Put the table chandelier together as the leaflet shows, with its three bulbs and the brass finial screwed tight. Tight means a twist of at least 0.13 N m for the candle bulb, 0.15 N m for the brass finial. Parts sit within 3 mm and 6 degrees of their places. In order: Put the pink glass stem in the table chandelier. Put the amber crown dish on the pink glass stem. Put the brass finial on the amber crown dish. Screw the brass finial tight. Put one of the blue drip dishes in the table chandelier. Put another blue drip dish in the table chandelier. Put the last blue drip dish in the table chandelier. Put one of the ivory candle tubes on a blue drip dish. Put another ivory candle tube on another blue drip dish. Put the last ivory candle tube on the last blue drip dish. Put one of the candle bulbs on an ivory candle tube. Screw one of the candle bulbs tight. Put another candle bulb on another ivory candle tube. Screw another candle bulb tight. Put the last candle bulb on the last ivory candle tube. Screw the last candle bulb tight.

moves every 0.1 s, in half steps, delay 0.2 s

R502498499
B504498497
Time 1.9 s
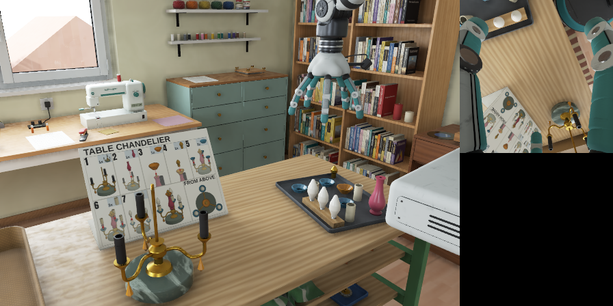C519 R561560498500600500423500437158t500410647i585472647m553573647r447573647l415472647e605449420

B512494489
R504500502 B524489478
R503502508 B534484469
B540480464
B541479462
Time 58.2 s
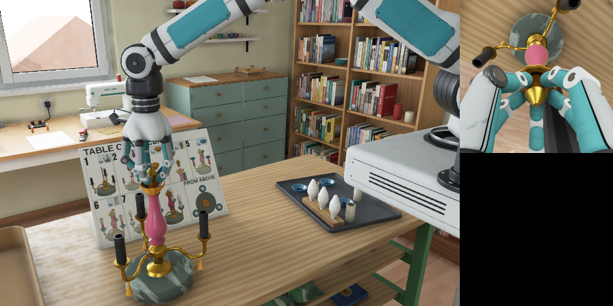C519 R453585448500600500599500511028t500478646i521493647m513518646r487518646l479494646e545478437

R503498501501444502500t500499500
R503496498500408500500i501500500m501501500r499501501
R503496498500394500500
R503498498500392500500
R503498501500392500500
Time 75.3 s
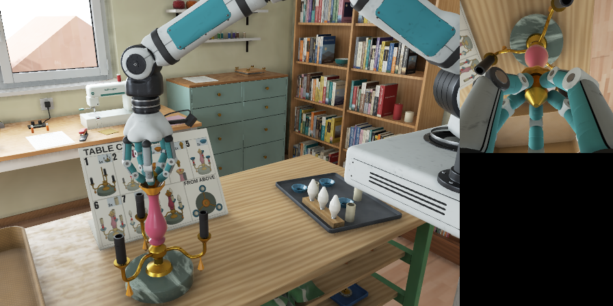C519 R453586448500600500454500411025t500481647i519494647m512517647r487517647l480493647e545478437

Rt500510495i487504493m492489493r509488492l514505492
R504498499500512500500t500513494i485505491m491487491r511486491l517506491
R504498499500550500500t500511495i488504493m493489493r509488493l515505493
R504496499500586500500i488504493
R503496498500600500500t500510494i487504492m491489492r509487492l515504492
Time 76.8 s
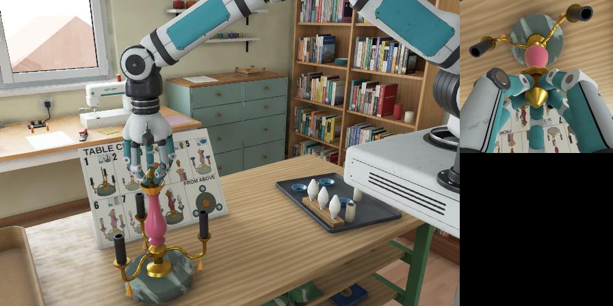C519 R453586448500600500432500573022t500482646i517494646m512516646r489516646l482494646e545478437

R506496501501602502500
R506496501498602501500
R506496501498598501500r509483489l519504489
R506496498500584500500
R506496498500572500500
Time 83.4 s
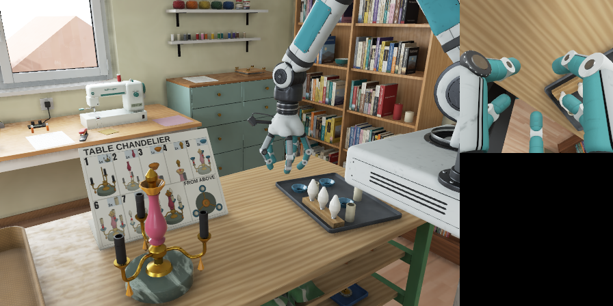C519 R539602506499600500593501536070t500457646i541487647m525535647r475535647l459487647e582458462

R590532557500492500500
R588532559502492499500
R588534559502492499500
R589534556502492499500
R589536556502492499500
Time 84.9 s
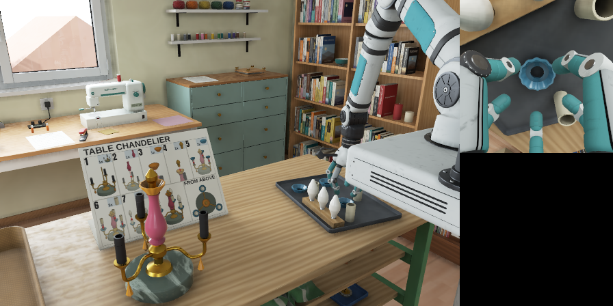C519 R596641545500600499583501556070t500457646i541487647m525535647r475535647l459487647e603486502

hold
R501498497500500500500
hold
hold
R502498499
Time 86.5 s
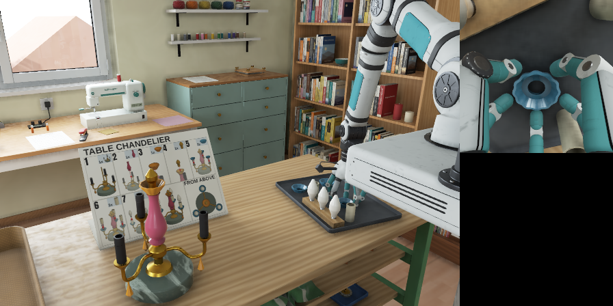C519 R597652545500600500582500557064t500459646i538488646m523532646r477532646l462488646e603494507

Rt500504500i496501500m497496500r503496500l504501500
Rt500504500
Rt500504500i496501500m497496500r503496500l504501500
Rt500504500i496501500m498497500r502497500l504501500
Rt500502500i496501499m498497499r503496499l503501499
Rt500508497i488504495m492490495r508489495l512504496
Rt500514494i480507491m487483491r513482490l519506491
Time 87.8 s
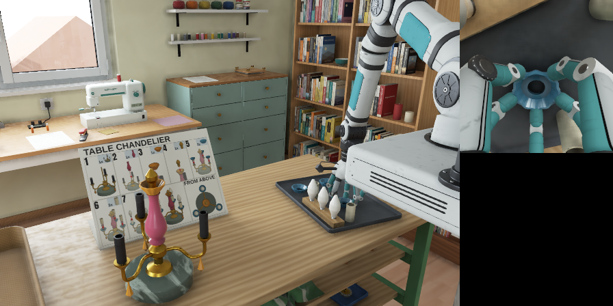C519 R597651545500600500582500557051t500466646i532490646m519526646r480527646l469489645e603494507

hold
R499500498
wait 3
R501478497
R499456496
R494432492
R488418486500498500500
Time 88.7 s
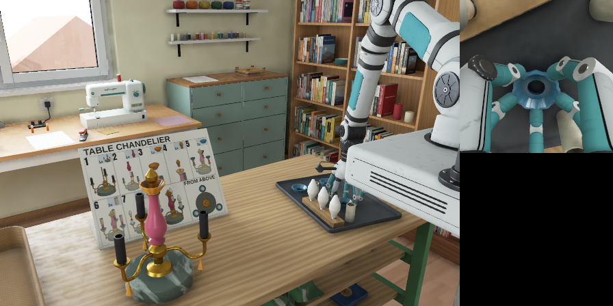C519 R597650545500600500582500557051t500466646i532490646m519526646r480527646l469489645e603493506

R475408471
R462408455500496500500
R451416442
R442430433498496501500
R435444426
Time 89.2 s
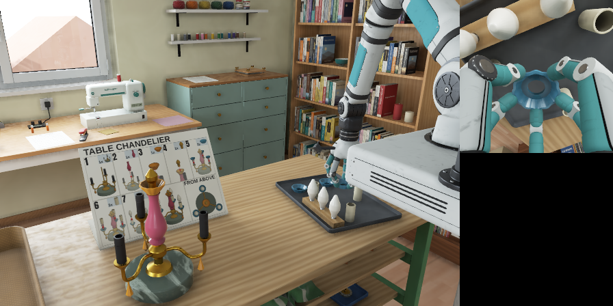C519 R591629539500600501581500558051t500466646i532490646m519526646r480527646l469489645e601475494

R430454422498496501500r514483491l519507492
R428462419
R428466419500496500500
R428468419
R428470419498496501500
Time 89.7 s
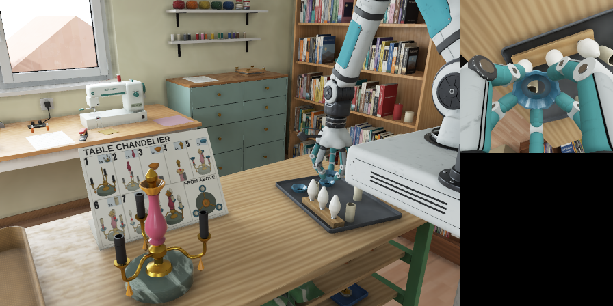C519 R574614520500600500580500561051t500466646i532490646m520526646r481527646l469490646e593462476

R428470419
R428468419498496501500
R428468419498496501500
R426468420498496501500
R424468421
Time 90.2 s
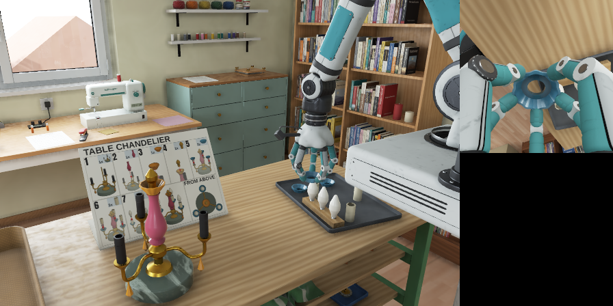C519 R554606498500600501578499563051t500466646i532490646m520526646r481527646l469490646e587455460

R421468423498496501500
R419468427
R417466431498496501500
R413466433
R412468434497496502500
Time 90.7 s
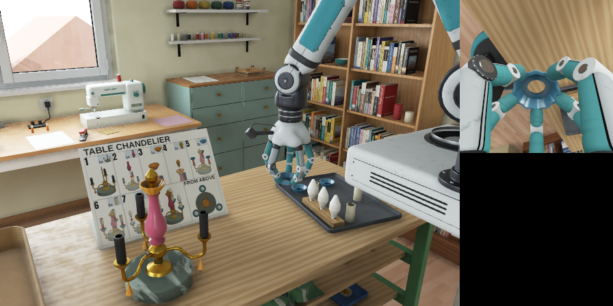C519 R533598477501600501575499566051t500466646i532490646m520526646r481527646l469490646e584452447

R410468438
R407468442499496503500
R407468445
R405468446498496501500
R405466449
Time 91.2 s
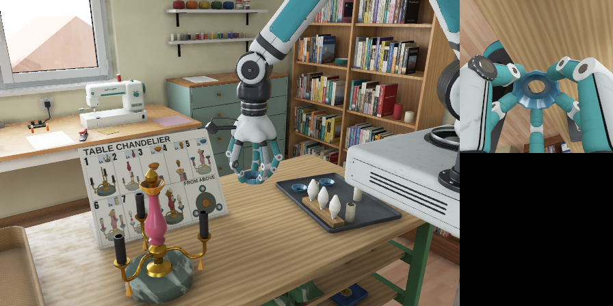C519 R509590460500600500573500568051t500466646i532490646m520526646r481527646l469490646e577454440

R405468449498496501500
R406468448
R406468448500496500500
R405468449t500515494m487484491r513482491
R405468449499496503500
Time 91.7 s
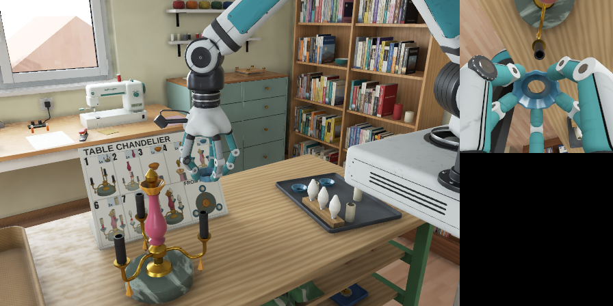C519 R483582446500600500571500570051t500466646i532490646m520526646r481527646l469490646e566460435

R405474449499496503500
R405484449498496501500
R407508449498496501500
R414532452
R431564462501496502500
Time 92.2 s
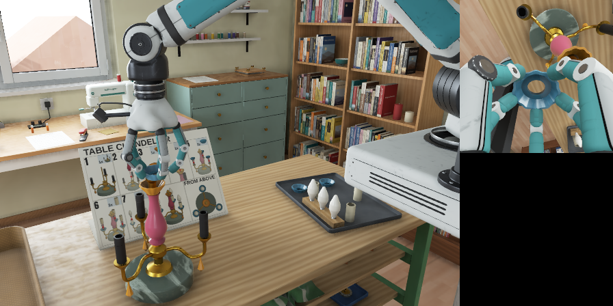C519 R457575433500600500569500573051t500466646i532490646m519527646r481527646l469490646e551472430

R449586472
R473590485499496503500
R488580493
R499562498499498503500
R503544498
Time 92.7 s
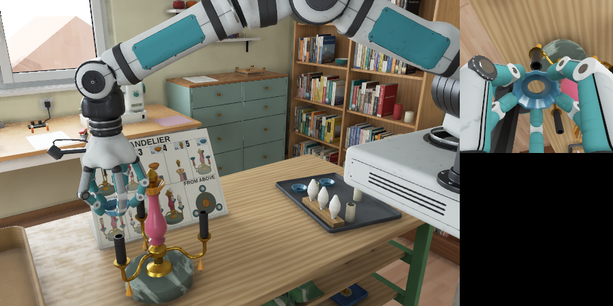C519 R439592423501600500566499575051t500466646i532490646m519527646r481527646l469490646e535493426

R504520499
R504504499500498500500
hold
hold
hold
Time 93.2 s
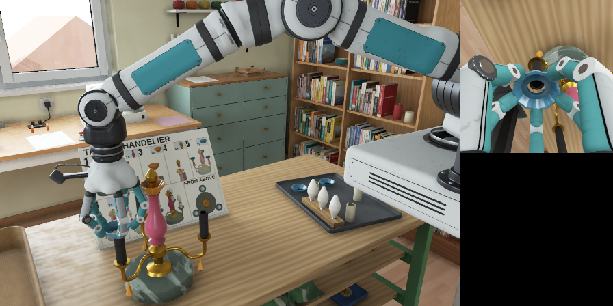C519 R439603423500600500565500576051t500466646i532490646m519527646r481527646l469490646e533498426

hold
hold
R506496501
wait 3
R504500499
R504506499
R504508499
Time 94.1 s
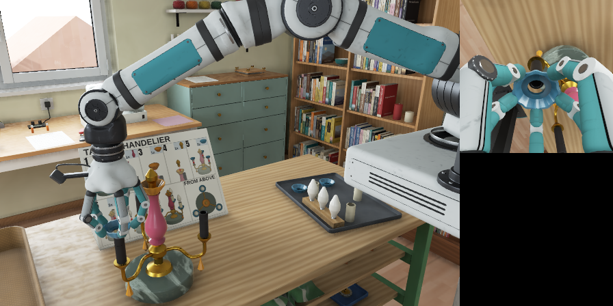C519 R439602423500600500565500576051t500466646i532490646m519527646r481527646l469490646e533498426

R504508499
R504508499
R504510499
R504506499
hold
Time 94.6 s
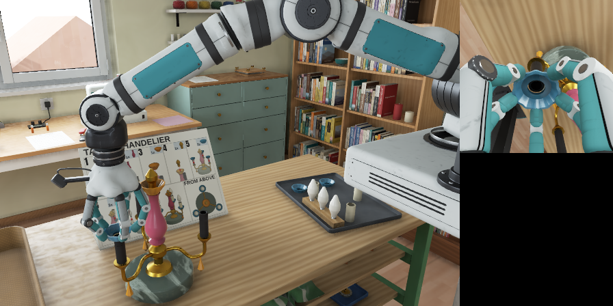C519 R439605423500600500565500576051t500466646i532490646m519527646r481527646l469490646e532499426

hold
R503506501
R503518501
R504532499
R503538498
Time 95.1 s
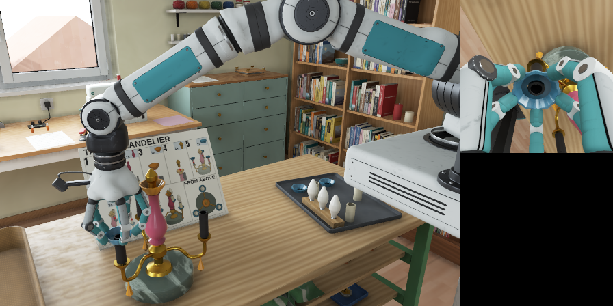C519 R439608424500600500565500576051t500466646i532490646m519527646r481527646l469490646e532500426

R503540498
R502536499
R503528501
R503518501
R504512499
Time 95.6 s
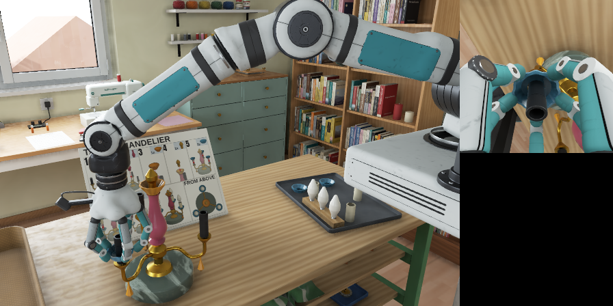C519 R439618423500600500565500576051t500466646i532490646m519527646r481527646l469490646e530506426

R504506499t500512495i484504493m490488494r511487493l515505494
Rt500504498i494501498m496496498r504495498l505502498
Rt500499500i501500500m500501500r499500500l499500500
hold
Rt500499500m500501500r500501500
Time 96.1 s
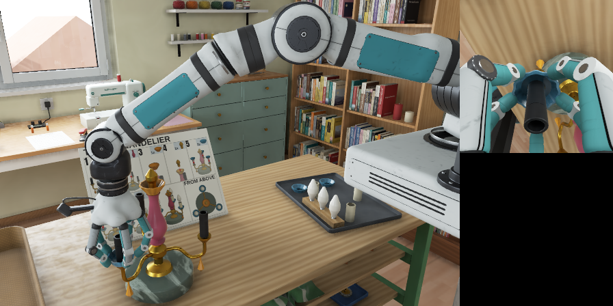C519 R439620423500600500565500576052t500465646i533489646m520527646r480528646l468489646e529508426

Ri501500500r500501500l499500500
Rt500497500i502499500m502502500r499502500l498499500
Rt500496500i504498500m502503500r498503500l496499500
Rt500497500i503499500l497499500
R502498499i502499500m502503500r498503500l497499500
hold
Ri501500500
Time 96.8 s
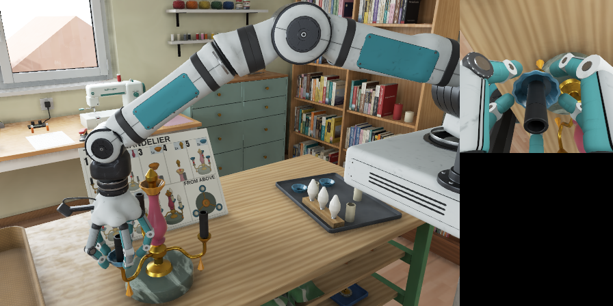C519 R439621423500600500565500576061t500460646i537488646m522531646r478531646l464488646e529508426

Rl499500500
hold
Rt500499500
R504494499t500497500i502499500m502502500r498502500l497499500
R504478499
R504456499
R503432498
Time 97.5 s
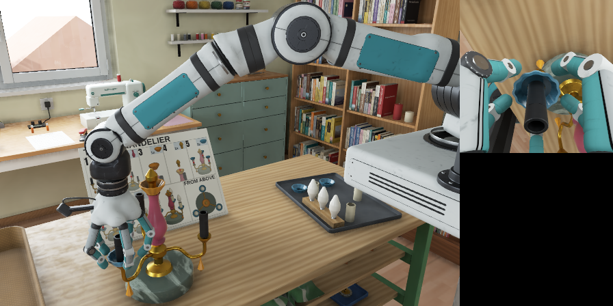C519 R439620423500600500565500576067t500458646i539487646m524534646r476534647l461487646e529508426

R502414499
R503398501
R507390503
R513388508
R521390517
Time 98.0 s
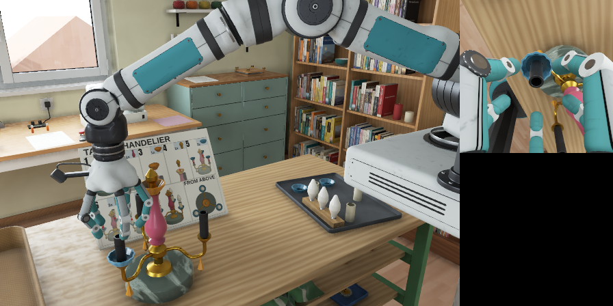C519 R439599424500600500565500576070t500457646i540487646m525535646r475535647l459487646e533497426

R535402534
R549416551
R564442565
R572464574500498500500
R577488578
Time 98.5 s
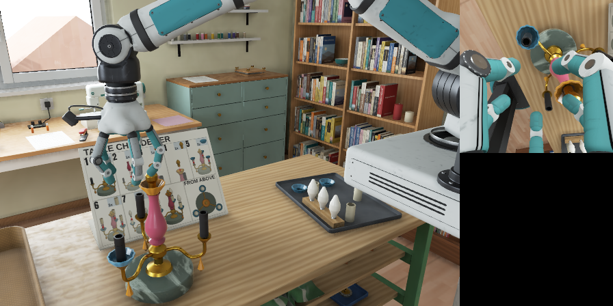C519 R447574432499600500565501576070t500457646i540487646m525535646r475535647l459487646e544480429

R578504580
R578516580
R577518581
R577518581
R578518580
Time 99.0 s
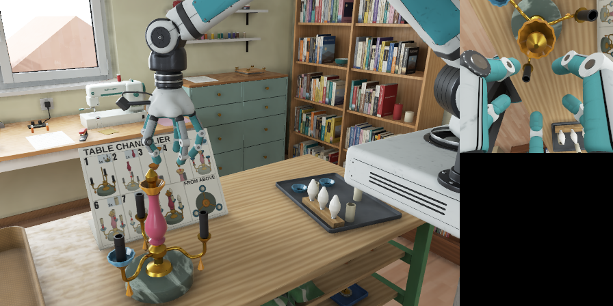C519 R467574454499600500564501577070t500457646i540487646m525535646r475535647l459487646e557466437

R578518580
R578518580
R578518580
R578518580502498499500
R578518580
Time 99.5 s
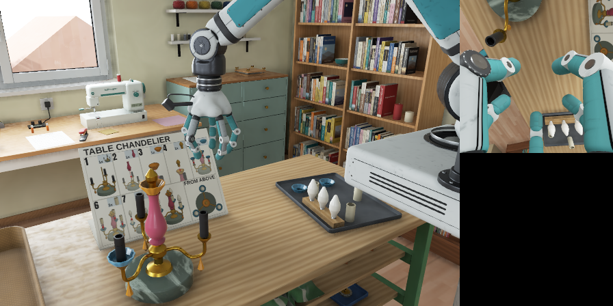C519 R487579475499600499564501577070t500457646i540487646m526535646r475535647l459487646e567460445

R577518581
R578518580
R572516574
R546508546
R517502515
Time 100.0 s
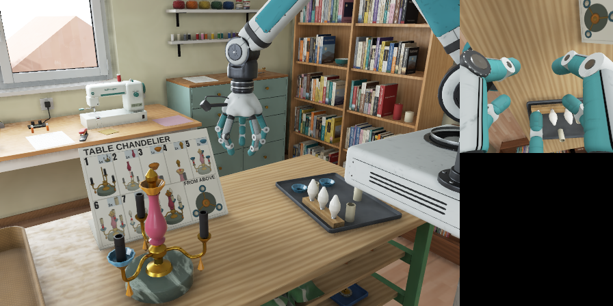C519 R508585497500600500563501577070t500457646i540487646m526535646r475535647l459487646e574458453

hold
hold
hold
hold
R535506534
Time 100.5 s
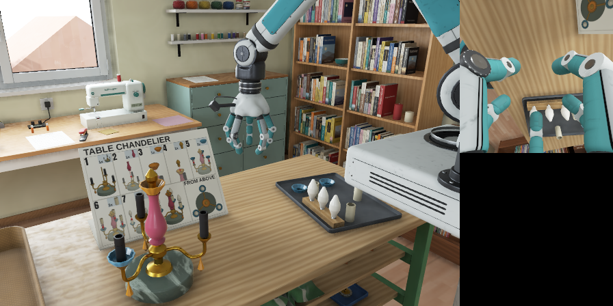C519 R511586501500600500563500577070t500457646i540487646m526535646r475535647l459487646e576458455

R565514567
R581520583
R580520581
R578520580500498500500
R577518578
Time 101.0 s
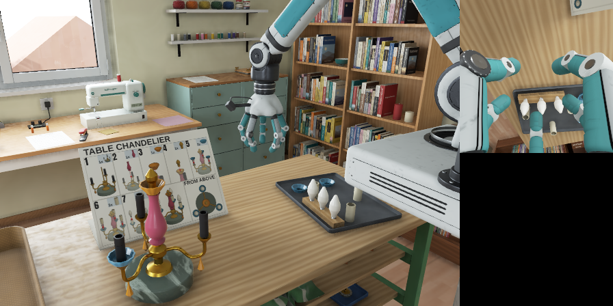C519 R524589515500600500563501577070t500457646i540487646m526535646r474535647l459487646e579459461

R578518580
R578518580
R578518580
R578518580
R577518581
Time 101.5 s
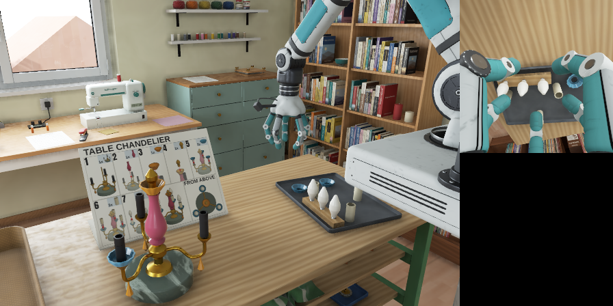C519 R544595536499600499563501578070t500457646i540487646m526535646r474535647l459487646e584462472

R577518581
R577520578
R577520578502498499500
R577522578
R576526579
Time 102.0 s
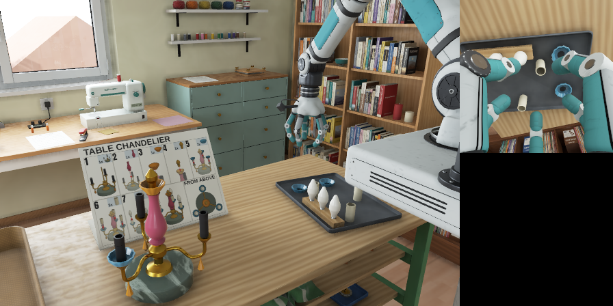C519 R564600558499600499563501578070t500457646i540487646m526535646r474535647l459487646e591470485

R573536576
R570548571
R562564562
R552578554
R540590541
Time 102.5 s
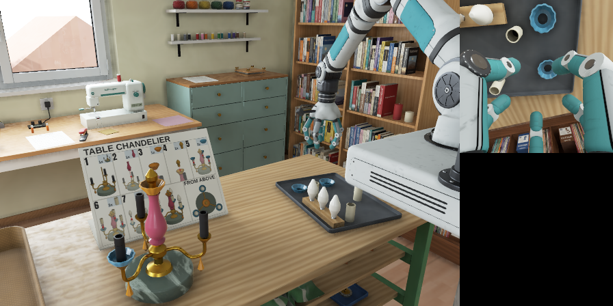C519 R583611579500600499562501579070t500457646i540487646m526535646r474535647l459487646e599482499

R529598529
R516594516503498501500
R507582507
R503560501
R502542499
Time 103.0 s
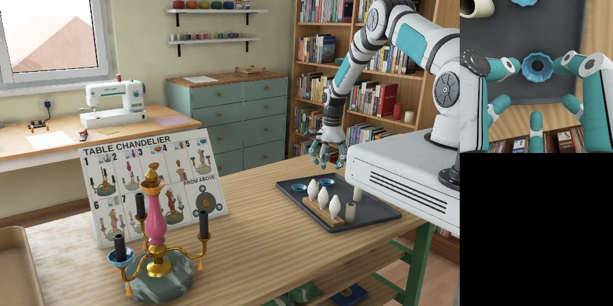C519 R591635588499600499561501579070t500457646i540487646m526535646r474535647l459487646e602503511

R501520497
hold
hold
hold
hold
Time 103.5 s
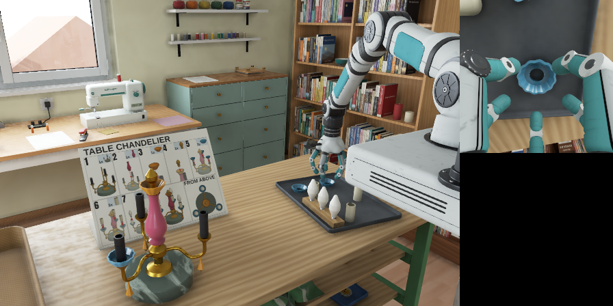C519 R592643588499600500561500579070t500457646i540487646m526535646r474535647l459487646e602511513

hold
R499498498
hold
R499498498
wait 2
R501508497
R501518497
R501530497
R502534499i499500500m499499500r501499500l501500500
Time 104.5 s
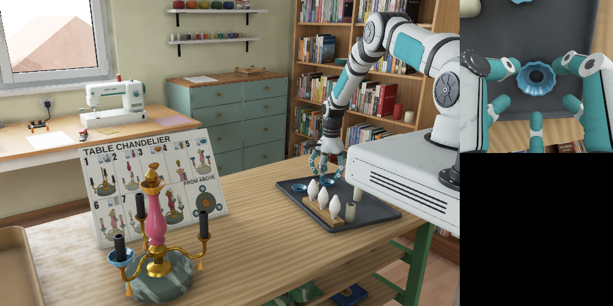C519 R591644588499600500561500579070t500457646i540487646m526535646r474535647l459487646e602511513

R502528499m499500500l500500501
R502520499t500504500i494502499m496495499r504494499l506502499
Rt500500501i499500500m500500501r501499500l501500500
R501502497m500500501
Rt500506499i492503498m495493498r505493498l509503498
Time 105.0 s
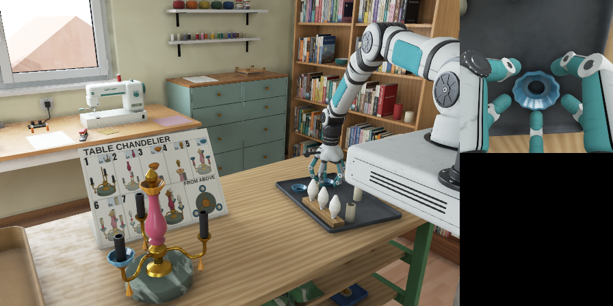C519 R591652588500600500561501579065t500459646i538488646m524533646r477532646l461487646e602518515

Rt500502500i500500501m499499500r501499501l500500501
Rt500504500i497501501m498497500r502497501l503501501
Rt500504501i502499501m498498501r499501501l502501501
Ri501500500l504502500
Ri499501500m499499500r501499500l502501500
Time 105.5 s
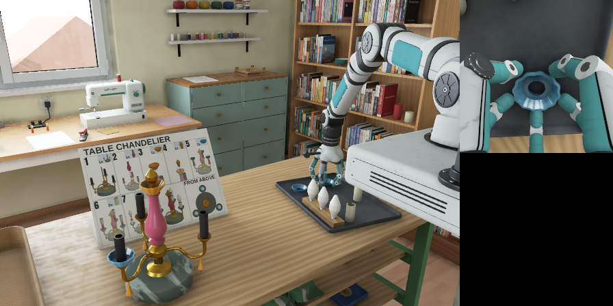C519 R591652588499600500561500579059t500462647i535488647m522530646r478530647l464488647e602518515

Rt500504498i491503497m496494497r506492497l507502497
Rt500510496i483506494m491487494r511485494l516505494
Rt500515493i478507491m486481490r514480490l522507490
Ri479507491
Rr513482490l520508491
Rm488483491
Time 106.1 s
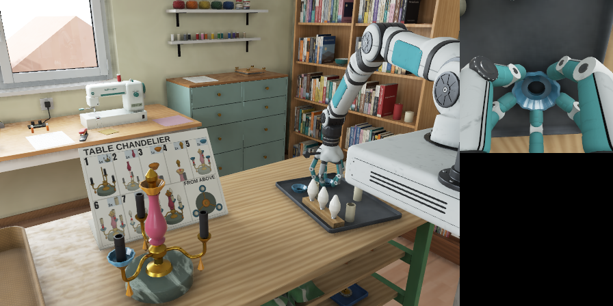C519 R591652588499600500561500579050t500467646i532489646m519527646r480527646l468489646e602518515

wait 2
R501478497
R498458497
R488436489
R475426478500498500500
R458424466500496500500
R441430453500494500500
